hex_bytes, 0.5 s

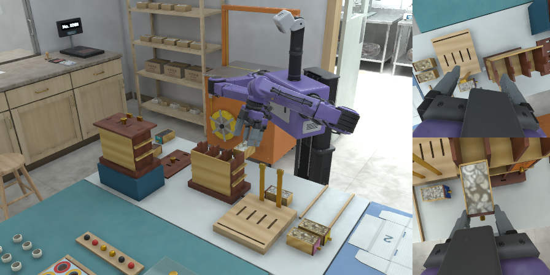R 183 822 1601, -26 91 -34, -80 0 60, 56. L 128 684 1375, -29 95 -14, -44 0 90, 94. Base. Camera 1009, -1 44 90, 100 3 0

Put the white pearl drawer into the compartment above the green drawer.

88C7FD83D80380D803821800800800800800800015800800800
